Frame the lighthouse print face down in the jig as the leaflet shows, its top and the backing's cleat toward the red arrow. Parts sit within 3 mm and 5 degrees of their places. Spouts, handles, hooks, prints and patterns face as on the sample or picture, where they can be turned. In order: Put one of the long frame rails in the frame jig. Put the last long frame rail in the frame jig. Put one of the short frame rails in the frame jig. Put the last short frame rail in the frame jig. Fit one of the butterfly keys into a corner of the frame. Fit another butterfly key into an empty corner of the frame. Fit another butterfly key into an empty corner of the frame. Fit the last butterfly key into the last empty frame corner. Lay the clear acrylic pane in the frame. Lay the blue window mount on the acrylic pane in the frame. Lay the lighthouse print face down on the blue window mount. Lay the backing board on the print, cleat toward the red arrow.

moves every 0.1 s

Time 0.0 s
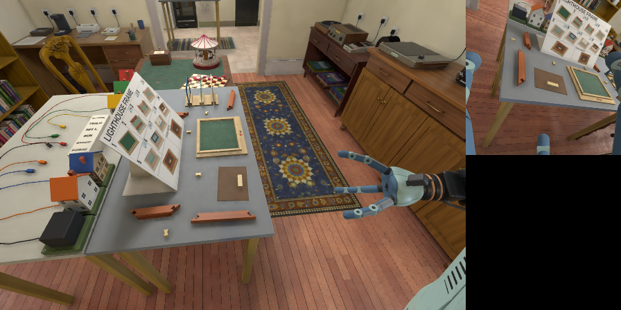C546 R565600324406527521523503597142t500418647i571541647m429541647e577517279

hold
R498497500
R495491501501499499500t500501500i499500500m501500500
R485496502503497496500t500512500i490494500m510494500
R472508503504494494500
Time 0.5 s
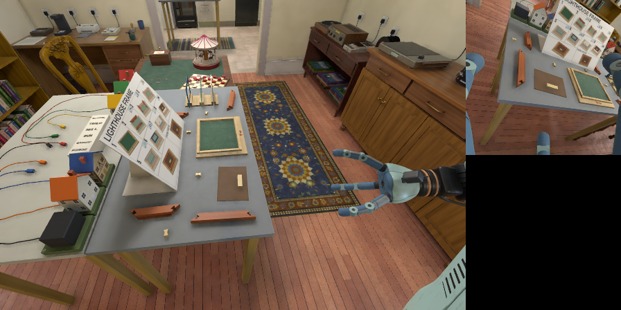C546 R561599325406530519520499598134t500425647i565538647m435538647e574516278

R463518504505492492500t500511499i491495499m509495499
R459523505507491491500t500507499i491495499m509495499
R456525505507491491500t500506500i490495500m510495500
R455526505507491490500t500505500i490494500m510494500
R456526505507491490500t500506500i489494500m511494500
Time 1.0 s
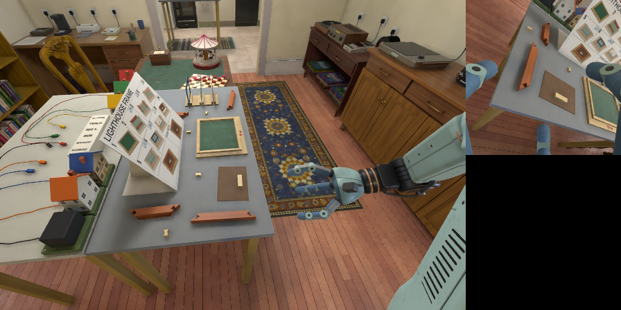C546 R537612327410544508501485599104t500437647i551529647m449529647e564515281

R457525505507491490500t500507500i490494500m510494500
R457525505507491490500t500508500i490494500m510494500
R456525505507491490500t500508500i490494500m510494500
R456525505507491490500t500508500i490494500m510494500
R455526505507491491500t500509500i490494500m510494500
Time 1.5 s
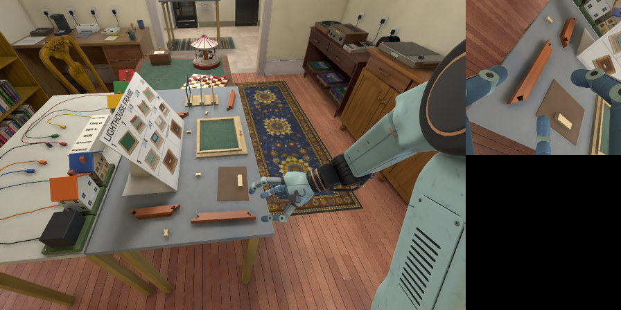C546 R514627329419559499480474595074t500448647i536521647m464521647e554516285

R456525505507492491500t500510500i490494500m510494500
R457525505508492490500t500512500i491494500m509494500
R457524505507492491500t500512500i496497500m504497500
R460522505506492492500t500512500i496498500m504498500
R468519504505494493500t500502500
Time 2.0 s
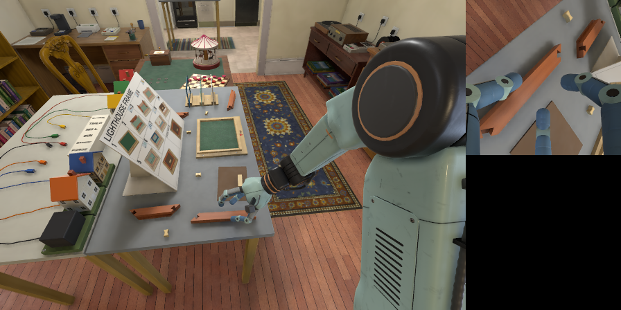C546 R491640331430571495461468586047t500466647i527515647m473515647e542519291

R476514503505496495500t500503499i492496498m508496498
R486508502503497497500t500505500i499500500m501500500
R494503501t500505499i496498498m504498498
Rt500509498i492495497m508495497
Rt500501500i500499500m500499500
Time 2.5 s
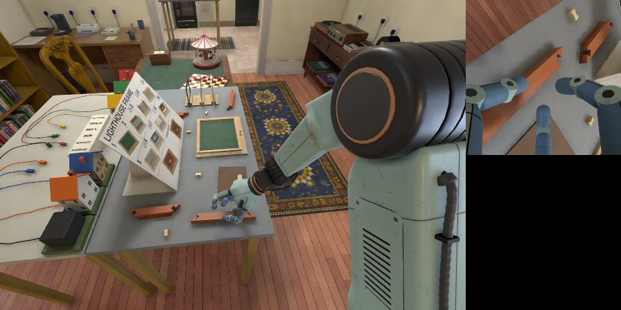C546 R486643332433574495456467584032t500473645i519511644m481511644e537521293

Rt500500501i504502502m496502502
R500506499
R500515499
R500519499
R500515500t500501500i499500500m501500500
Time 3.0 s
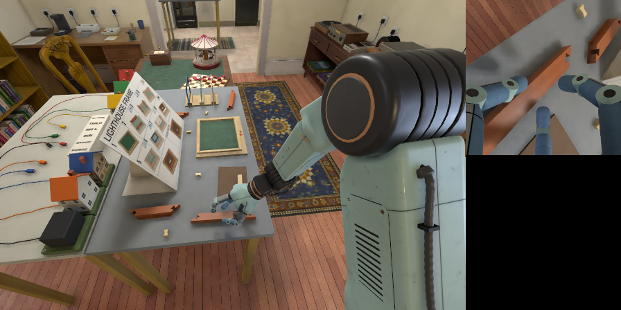C546 R486649331433574495457467584041t500471646i524514647m476514647e537524296

R500511500t500502500i496498499m504498499
R500507500t500506498i492495497m508495497
R500504500t500502499i497498499m503498499
Rt500500501i502501501m498501501
Rm495503502
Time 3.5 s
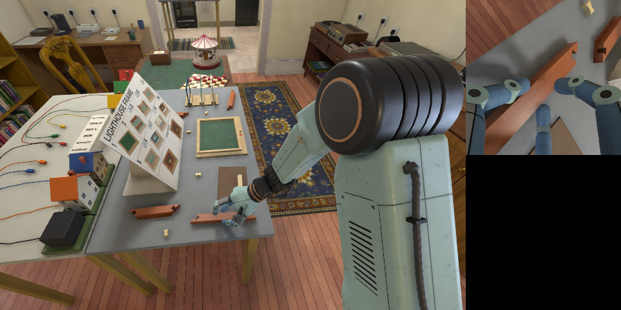C546 R486652331433574495457467584034t500474646i521512646m479512646e536526299

Rt500505501i496498501m497501501
Rt500512500i490495500
Rt500513500i489494500
Rt500502499i497499499m505497499
Rt500502497i496498496m512493496
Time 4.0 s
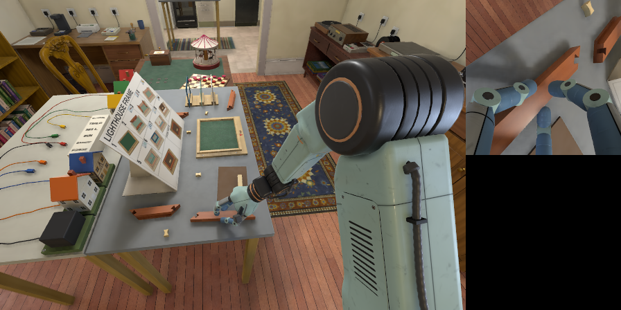C546 R486652331433574495457467584024t500482647i513508646m477514647e536526299

Rt500505495i493496494m517489493
Rt500508495i492495494
Rt500511495i493495496m512490494
Ri495497498m511491494
hold
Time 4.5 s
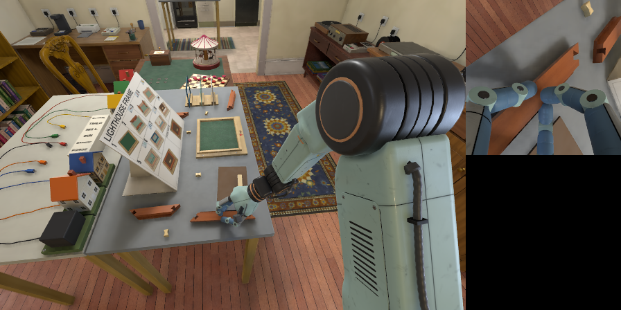C546 R486652331433574495457467584012t500483645i505503640m485512645e536526299

hold
R501492500
R504484501
R517480503500499500500
R530479506500498500500
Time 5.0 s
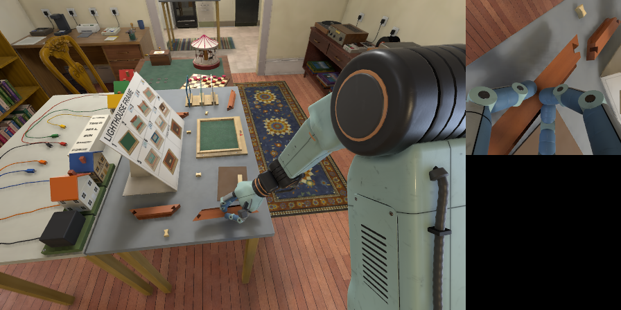C546 R491645332433574494456467583009t500483645i503502640m489513644e539523295

R539478508500498500500
R543478509500498499500
R544478509500498499500
R544478509500498500500
R541479509500498500500
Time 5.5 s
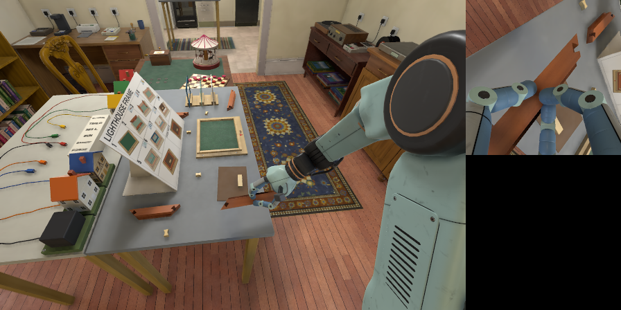C546 R514633337433574492453466582009t500483645i503502640m489513644e548518289

R536482507500498500500
R528485506500498500500
R521489505
R511494502
hold
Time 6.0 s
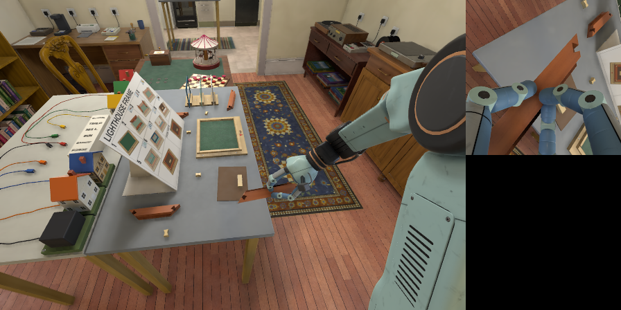C546 R525627339434574491451466581009t500483645i503502640m489513644e553517287

R500500500
hold
B499500501
B491499509
B480497520
R501499497500500500500 B474495526
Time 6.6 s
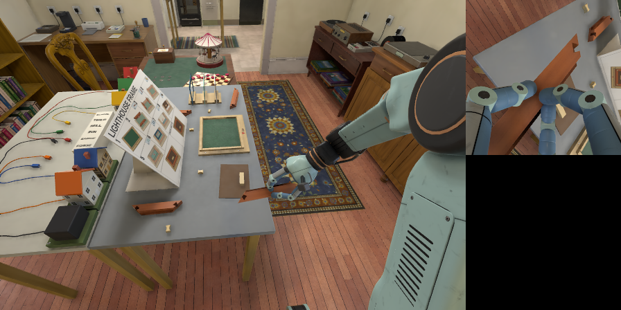C546 R526627339434574491451467581009t500483645i503502640m489513644e554517286

B480496520
R500500501 B492498509
B501496504
B504492507
B504487513
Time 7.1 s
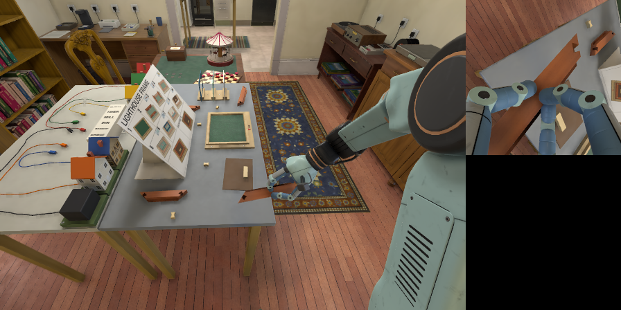C546 R526627339434574491451467581009t500483645i503502640m489513644e554517287

B504482518
B505478522
B507474526
B508471530
B508468533
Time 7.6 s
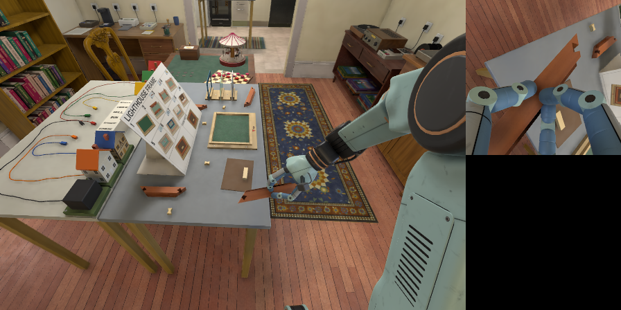C546 R525627339434574491451467581009t500483645i503502640m489513644e553517287

B509466535
B509464537
B510464537
B510463538
B510464537
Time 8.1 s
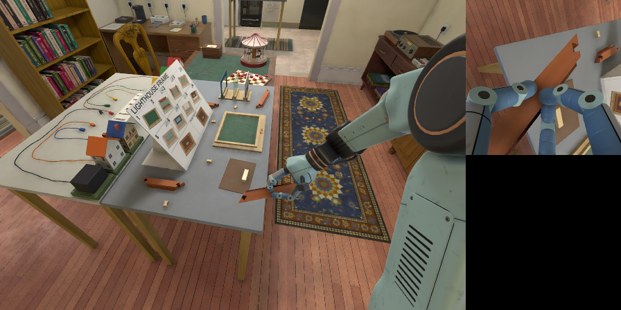C546 R525627339434574491451467581009t500483645i503502640m489513644e553517287

B509464537
B509465536
B509468533
B508470531
B507473528
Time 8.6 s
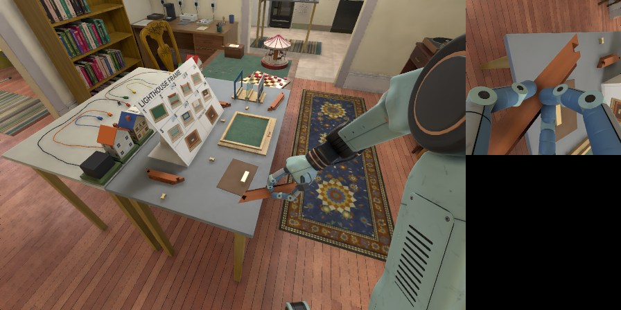C546 R525627339434574491451467581009t500483645i503502640m489513644e553517287

B506477524
B505480520
B504484516
B503489512
B501494506
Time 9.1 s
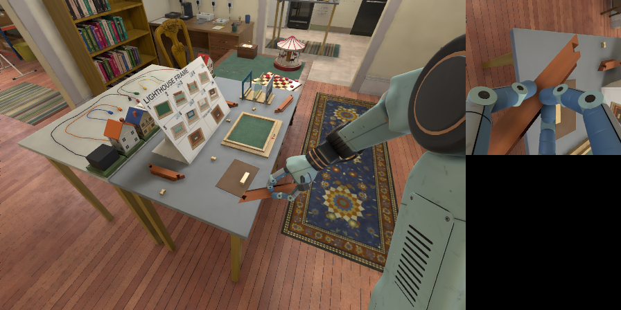C546 R525627339434574491451467581009t500483645i503502640m489513644e552517287

B500497502
B501496504
B504492509
B507487515
B509482520
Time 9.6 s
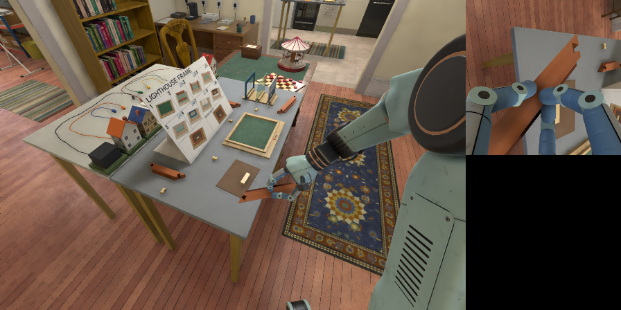C546 R525627340434574491451467581009t500483645i503502640m489513644e553517287

B512477525
B513473529
B515470532
B516468535
B518466538
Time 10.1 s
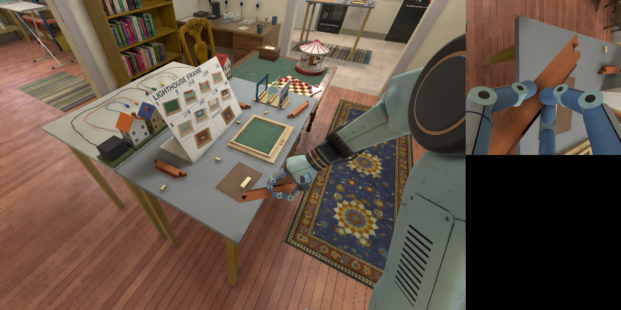C546 R525627340434574491451467581009t500483645i503502640m489513644e553517288

B519465539
B519464540
B518464540
B518464541
B518466538
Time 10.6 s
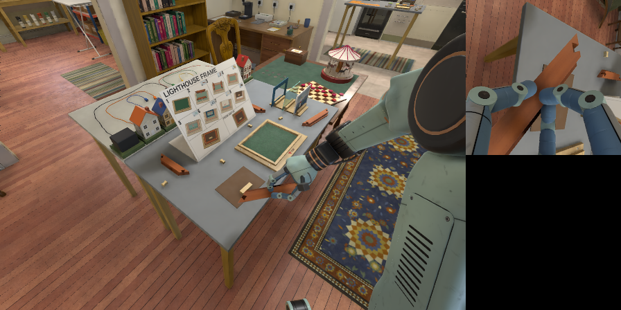C546 R525627339434574491451467581009t500483645i503502640m489513644e553517287

B517467536
B516470533
B514474529
B511477526
B509481521
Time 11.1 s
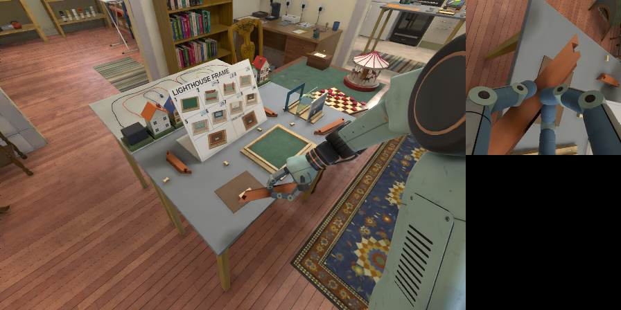C546 R525627339434574491451467581009t500483645i503502640m489513644e553517287

B507485516
B505490511
hold
B502497503
B505494507
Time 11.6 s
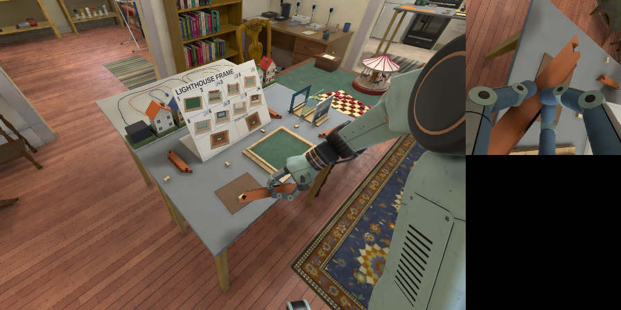C546 R525627340434574491451467581009t500483645i503502640m489513644e553517288

B509489515
B514483522
B518478528
B522474533
B525470538
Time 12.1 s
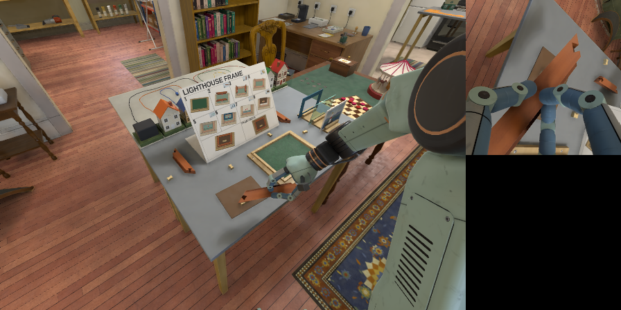C546 R525627340434574491451467581009t500483645i503502640m489513644e553517288

B527468541
B529466543
B531465545
B531464546
B530465545
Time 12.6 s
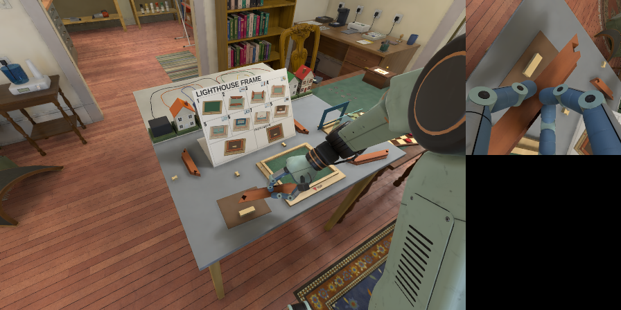C546 R525627339434574491451467581009t500483645i503502640m489513644e553517287

B528467543
B526470540
B524472536
B521476531
B517480526
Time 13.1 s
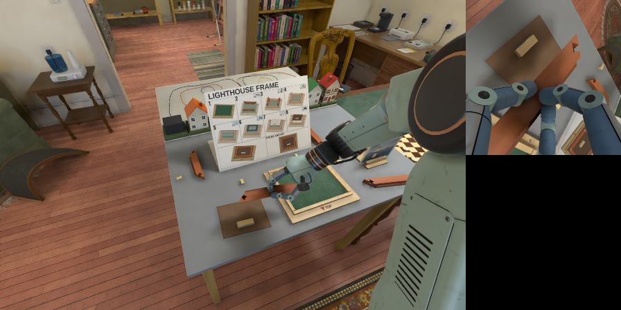C546 R525627339434574491451467581009t500483645i503502640m489513644e553517287

B512485520
B508490513
B504495506
B504495506
B509489514
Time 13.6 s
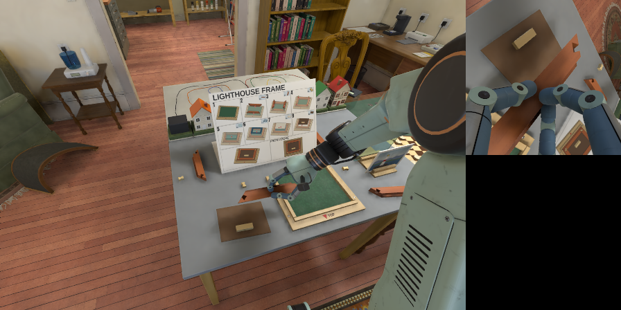C546 R525627340434574491451467581009t500483645i503502640m489513644e553517288

B517481525
B523475532
B524474533
B521478529
B514485521
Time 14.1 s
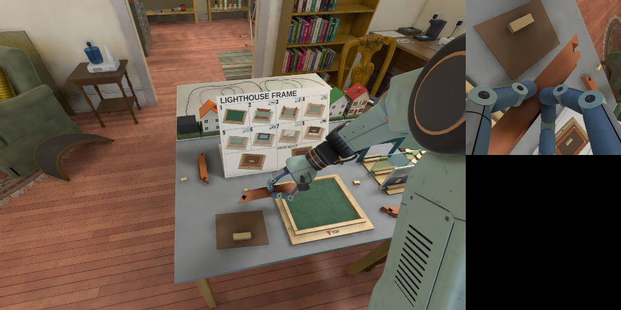C546 R525627339434574491451467581009t500483645i503502640m489513644e552517287

B506493510
hold
hold
hold
hold
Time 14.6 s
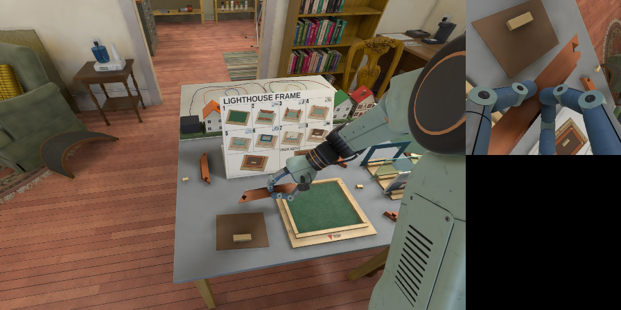C546 R525627340434574491451467581009t500483645i503502640m489513644e553517288

hold
hold
hold
R503494499499500500500
R509490498498500499500
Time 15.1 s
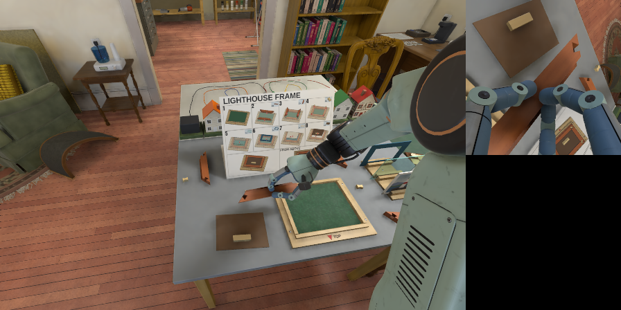C546 R526625339434574490451467581009t500483645i503502640m490513644e553516287

R521498495495501498500
R532509492492502497500
R539516490490502497500
R543518490490501497500
R544518489490501496500
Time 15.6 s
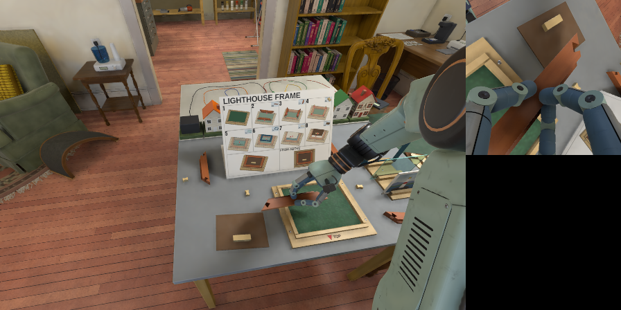C546 R545631334437575480453483586009t500483645i503502640m490513644e560520291

R544519489490502496500
R543519489490502496500
R543519489489501496500
R541518490490501496500
R537516491491501496500
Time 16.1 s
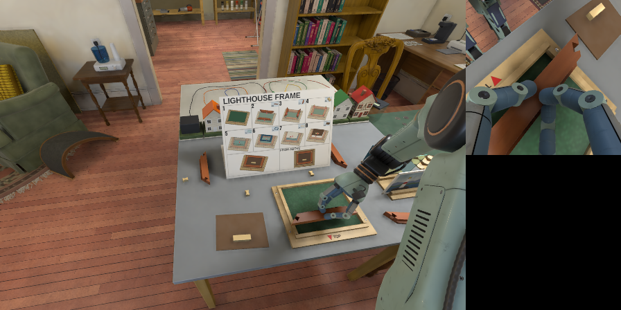C546 R568641328441574468455502589009t500483645i503502640m490513644e572529299

R529512492493501497500
R520509495495501498500
R510504498
R503501499
hold
hold
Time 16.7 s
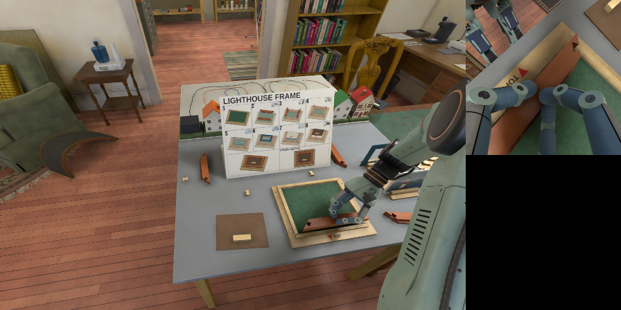C546 R576644326442574464456509589009t500483645i503502640m490513644e578534301

R495504502501500496500
R491508503501500494500
R493509501
R497508499
R498506498
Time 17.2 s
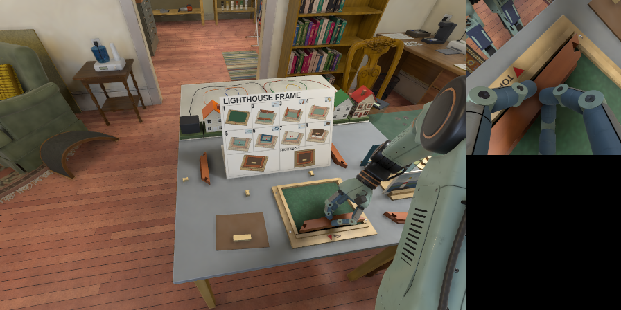C546 R574648327447577465456510589009t500483645i503502640m490513644e576533302

R497504499
R498505499500500502500
R500506499499500504500
R501505499
R500502500500500502500
